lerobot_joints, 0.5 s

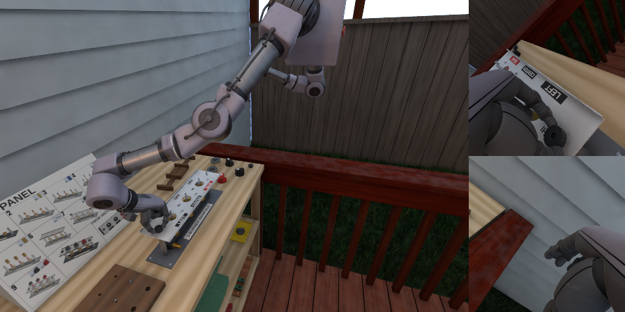R joints -13 21 129 14 -78 13, 399 -330 286, 0 0 -100, 100 0 0, 96, tips 15 -12 123, 26 105 124, 5 106 125, -16 106 122, -40 102 103. L joints 26 36 41 59 -101 -135, 363 524 129, 0 0 -100, 29 96 0, 11, tips 15 -28 124, 22 -63 125, 5 -45 63, -12 -43 56, -28 -40 50. Torso joints 692. Base. Camera -85 947 686, 33 -80 -49, -93 -36 -4
{"right_j1.pos": -13.2, "right_j2.pos": 21.0, "right_j3.pos": 129.3, "right_j4.pos": 13.8, "right_j5.pos": -77.8, "right_j6.pos": 13.3, "right_grip.pos": 100, "right_thumb_x.pos": 15.0, "right_thumb_y.pos": -12.1, "right_thumb_z.pos": 123.1, "right_index_x.pos": 25.9, "right_index_y.pos": 105.4, "right_index_z.pos": 124.4, "right_middle_x.pos": 5.0, "right_middle_y.pos": 106.3, "right_middle_z.pos": 125.3, "right_ring_x.pos": -16.1, "right_ring_y.pos": 106.2, "right_ring_z.pos": 121.7, "right_little_x.pos": -39.7, "right_little_y.pos": 102.0, "right_little_z.pos": 103.2, "left_j1.pos": 25.8, "left_j2.pos": 35.9, "left_j3.pos": 41.1, "left_j4.pos": 59.3, "left_j5.pos": -101.2, "left_j6.pos": -134.8, "left_grip.pos": 12, "left_thumb_x.pos": 14.7, "left_thumb_y.pos": -27.6, "left_thumb_z.pos": 124.0, "left_index_x.pos": 21.8, "left_index_y.pos": -62.7, "left_index_z.pos": 125.4, "left_middle_x.pos": 5.0, "left_middle_y.pos": -45.0, "left_middle_z.pos": 62.9, "left_ring_x.pos": -11.8, "left_ring_y.pos": -42.6, "left_ring_z.pos": 55.6, "left_little_x.pos": -27.8, "left_little_y.pos": -40.2, "left_little_z.pos": 50.3, "t1.pos": 692.1, "forward.pos": 0.0, "left.pos": 0.0, "turn_left.pos": 0.0}

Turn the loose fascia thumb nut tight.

{"right_j1.pos": -13.2, "right_j2.pos": 20.9, "right_j3.pos": 129.4, "right_j4.pos": 13.7, "right_j5.pos": -77.8, "right_j6.pos": 13.3, "right_grip.pos": 100, "right_thumb_x.pos": 15.0, "right_thumb_y.pos": -12.0, "right_thumb_z.pos": 123.1, "right_index_x.pos": 25.9, "right_index_y.pos": 105.4, "right_index_z.pos": 124.4, "right_middle_x.pos": 5.0, "right_middle_y.pos": 106.3, "right_middle_z.pos": 125.3, "right_ring_x.pos": -16.1, "right_ring_y.pos": 106.2, "right_ring_z.pos": 121.8, "right_little_x.pos": -39.7, "right_little_y.pos": 102.0, "right_little_z.pos": 103.2, "left_j1.pos": 18.8, "left_j2.pos": 39.4, "left_j3.pos": 49.0, "left_j4.pos": 70.5, "left_j5.pos": -94.7, "left_j6.pos": -119.8, "left_grip.pos": 16, "left_thumb_x.pos": 14.4, "left_thumb_y.pos": -24.7, "left_thumb_z.pos": 124.1, "left_index_x.pos": 22.0, "left_index_y.pos": -65.9, "left_index_z.pos": 125.6, "left_middle_x.pos": 5.0, "left_middle_y.pos": -44.2, "left_middle_z.pos": 63.6, "left_ring_x.pos": -11.6, "left_ring_y.pos": -42.7, "left_ring_z.pos": 55.5, "left_little_x.pos": -27.3, "left_little_y.pos": -39.5, "left_little_z.pos": 51.0, "t1.pos": 692.2, "forward.pos": 0.0, "left.pos": -0.1, "turn_left.pos": 0.0}
